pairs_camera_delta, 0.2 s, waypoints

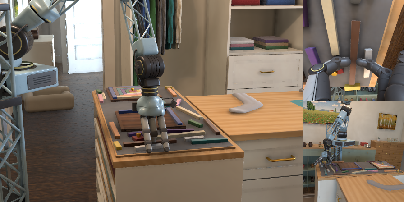R -6 150 1574, 1 98 21, 22 20 -95, 13, tips 0 -19 158, 30 125 157, 0 17 160, -30 124 157. Base. Camera 575, 0 -97 -26

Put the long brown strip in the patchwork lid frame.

position x=+0 y=+0 z=+0 rotation rx=+0.1 ry=+0.0 rz=+0.0 grip=-1 thumb thumb_x=+0 thumb_y=-1 thumb_z=+0 index index_x=+0 index_y=-1 index_z=+1 middle middle_x=+0 middle_y=-2 middle_z=+0 ring ring_x=+0 ring_y=-1 ring_z=+1 | base forward=+0 left=+0 turn_left=+0.0
